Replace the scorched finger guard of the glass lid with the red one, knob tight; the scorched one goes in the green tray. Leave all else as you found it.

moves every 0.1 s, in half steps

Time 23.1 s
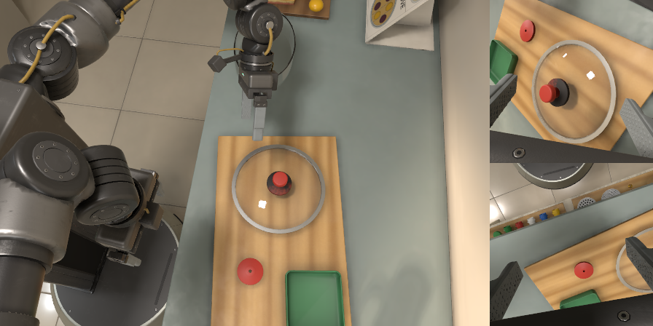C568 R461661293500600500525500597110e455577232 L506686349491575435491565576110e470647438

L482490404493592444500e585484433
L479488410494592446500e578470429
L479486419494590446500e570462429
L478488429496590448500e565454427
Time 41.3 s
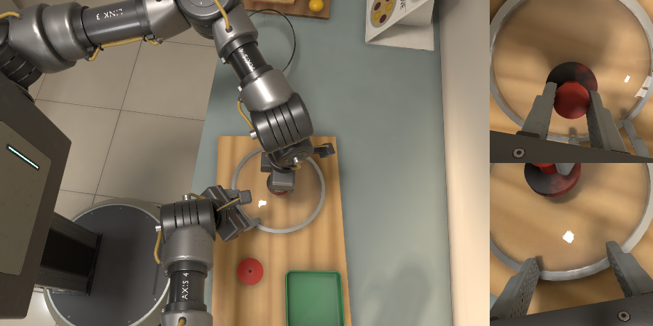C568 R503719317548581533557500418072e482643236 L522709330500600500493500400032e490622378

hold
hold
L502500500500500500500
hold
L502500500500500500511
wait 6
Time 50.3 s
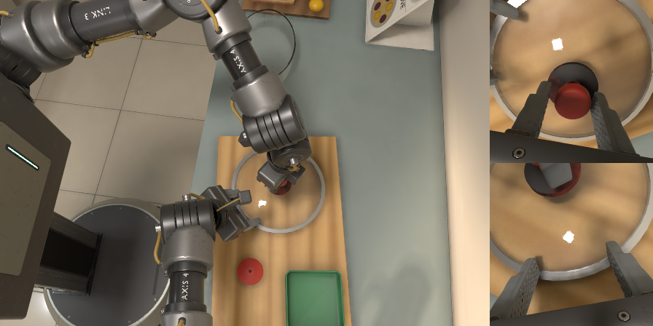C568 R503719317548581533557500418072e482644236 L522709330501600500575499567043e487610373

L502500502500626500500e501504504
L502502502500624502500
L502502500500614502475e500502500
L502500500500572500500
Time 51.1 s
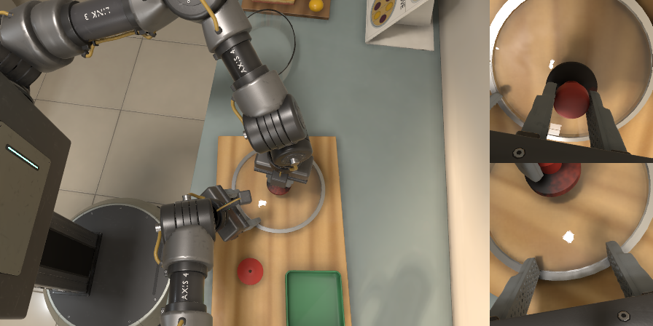C568 R503719317548581533557500418072e482644236 L522708330500600500597500474032e488611373

L502502502500404500500
L502502502500378500500
L500502502500376500500
L500502500500376500500
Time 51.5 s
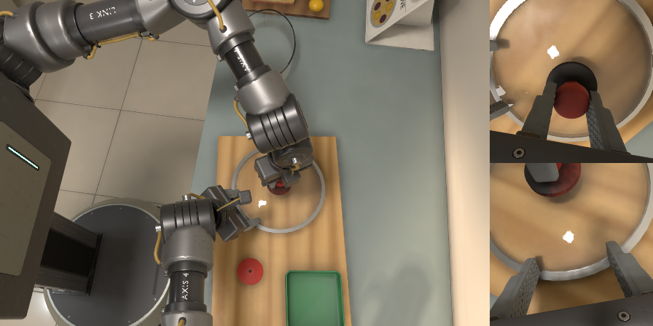C568 R503719317548581533557500418072e482644236 L522708330500600500587500549032e489616376

L500502500500376500500
L500502500500376500500e501506504
L500502500500378500500
L500502500500376502500e500498498
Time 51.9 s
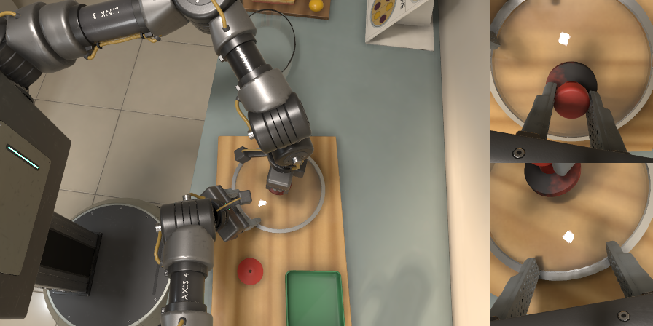C568 R503719317548581533557500418072e482644236 L522708330501600500516500599032e489619377

L500502500500376502500e500498498
L500502500500376500500e500496498
L500502498500378500500e500502502
L500502498500378502500e500502500
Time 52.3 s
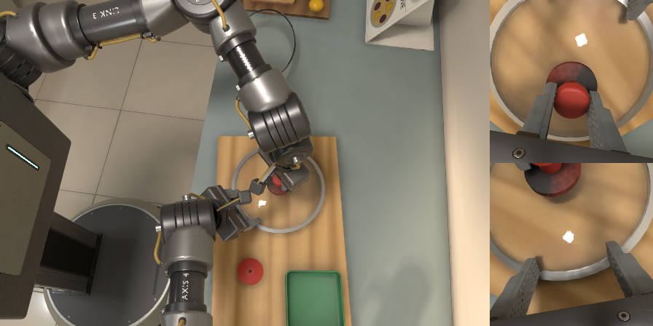C568 R503719317548581533557500418072e482644236 L522708330501600500433500574032e489619377

L500502498498376500500e500498498
L500502498500378500500e500500500
L502502498500376502500e500502500
L502502498498374500500e500502502
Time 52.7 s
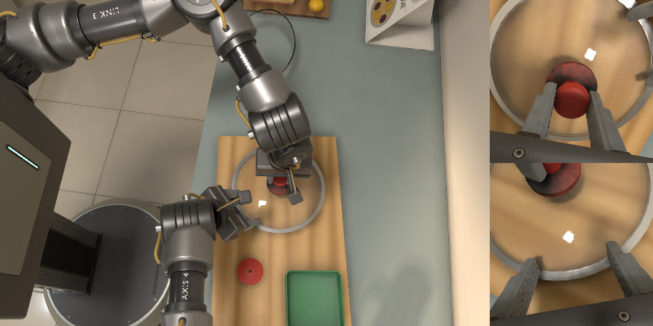C568 R503719317548581533557500418072e482644236 L522708330500600500400500494032e489619377

L502502498500376500500e500498498
L502502498500378500500e500504502
L502502498500376500500e500500500
L502502498498376500500
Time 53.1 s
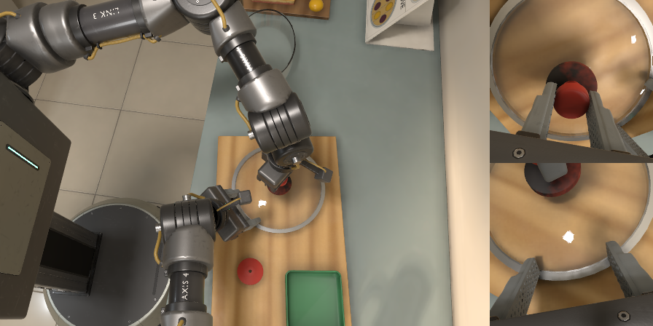C568 R503719317548581533557500418072e482644236 L522708330500600500442500419032e489619377

L502502498500384500500e501510506
L502502500500426500500
L502502500500472500500
L502502500500494500500
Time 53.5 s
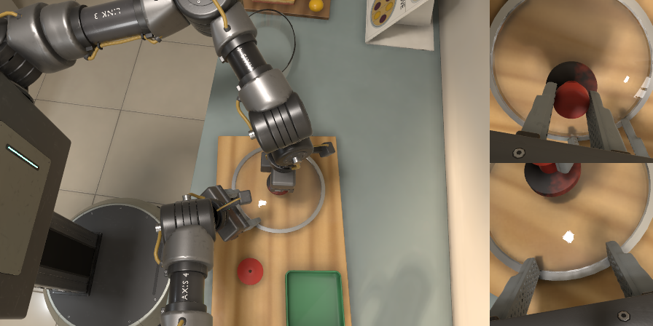C568 R503719317548581533557500418072e482644236 L522708330500600500494500400032e490620378

hold
L502502500500500500511
hold
hold
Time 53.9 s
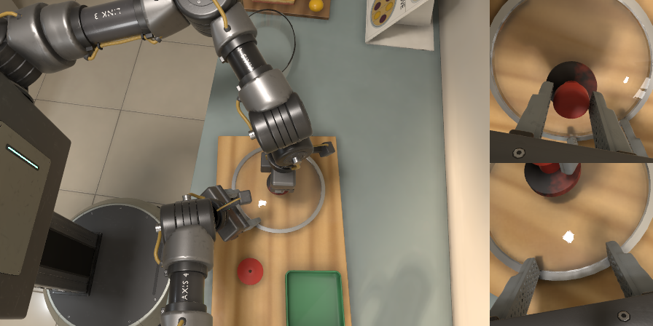C568 R503719317548581533557500418072e482644236 L522708330500600500494500400043e490620378

hold
L502500500500508500500
L502500500500548500500
L502502500500590500500
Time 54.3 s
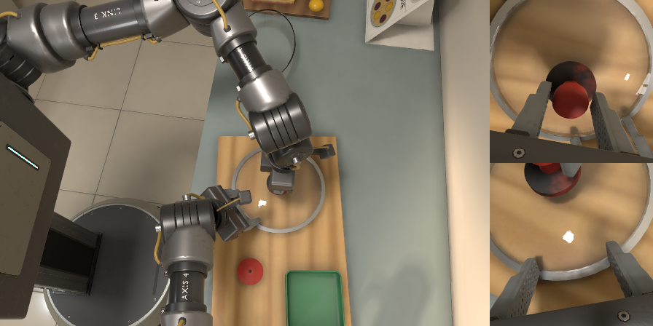C568 R503719317548581533557500418072e482644236 L522708330500600500481500402043e490620377

L502502502500612500500e495476495
L502502502500616500500
L502500500500620500500
L502500500500618502500e493474489
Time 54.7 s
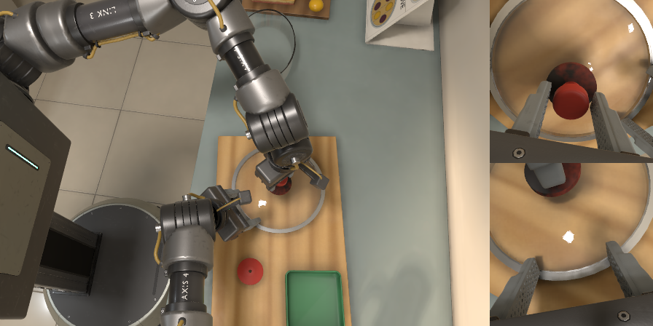C568 R503719317548581533557500418072e482644236 L522708330500600500415500448043e489615376

L502500500500618500500
L502502500500618500500
L502502500500616500500
L502502502500618500500e497492497
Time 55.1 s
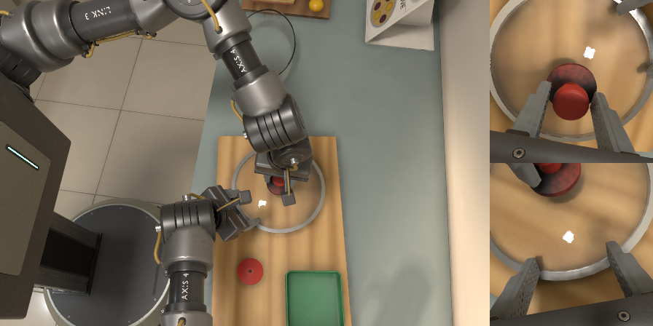C568 R503719317548581533557500418072e482644236 L522708330500600500405500530043e488611373

L502500502500618500500e500502502
L502500502500616500500e501504504
L502502500500618500500
L502502500500616500500e500502502
